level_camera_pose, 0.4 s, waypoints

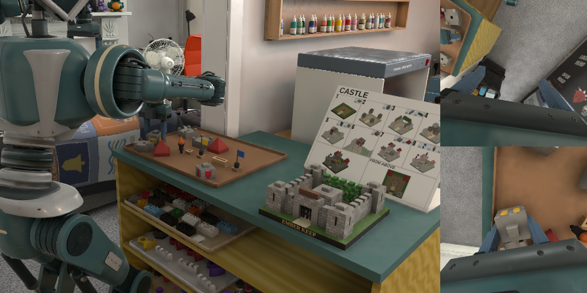R -224 486 1482, 0 100 0, 93 0 -36, 52. L -493 220 1604, 0 100 0, -93 0 38, 110. Base. Camera 1322, 1 33 94, 100 -2 0
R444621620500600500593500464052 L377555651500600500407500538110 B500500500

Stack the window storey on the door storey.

R447608618500600500593500464045
